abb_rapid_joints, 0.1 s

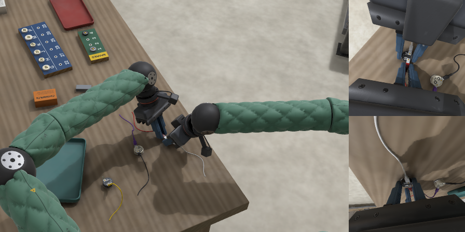R joints 96 38 -95 114 71 -63 46, 775 -4 18, 43 32 -85, -59 81 0, 28. L joints 104 28 -106 87 127 -81 89, 799 20 23, -33 -24 -91, -59 81 0, 9. Torso joints 481. Camera -223 392 1347, 61 -25 -75, -29 -95 7
T_ROB_R: MoveAbsJ [96.4,37.7,-95.2,114.0,71.1,-62.7,46.1], vmax, fine, tool0;
T_ROB_R: g_MoveTo 28.1;
T_ROB_L: MoveAbsJ [104.1,27.7,-106.3,87.0,127.0,-80.6,88.7], vmax, fine, tool0;
T_ROB_L: g_MoveTo 8.9;
Set_torso [480.6];

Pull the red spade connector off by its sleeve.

T_ROB_R: g_MoveTo 0.0;
T_ROB_L: MoveAbsJ [104.0,27.8,-106.3,86.7,126.9,-80.7,88.5], vmax, fine, tool0;
T_ROB_L: g_MoveTo 0.2;
